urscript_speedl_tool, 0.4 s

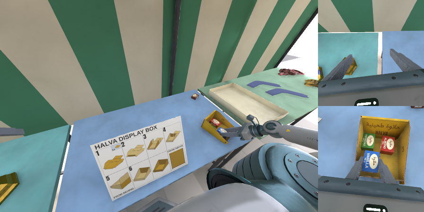R 449 630 426, -46 76 45, 76 9 64, 50. L -604 354 202, -36 76 54, 83 0 55, 128. Base. Head -27 42. Camera 667, 0 67 74, 100 0 0

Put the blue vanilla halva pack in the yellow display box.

speedl(in_tool([-0.010, 0.002, 0.013, 0.00, 0.00, 0.00]), a=5) # right
rq_move(166) # right
speedl(in_tool([0.000, 0.000, 0.000, 0.00, 0.00, 0.00]), a=5) # left
rq_move(0) # left
set_base([0.000, 0.000, 0.000])
set_head([0.00, 0.00])
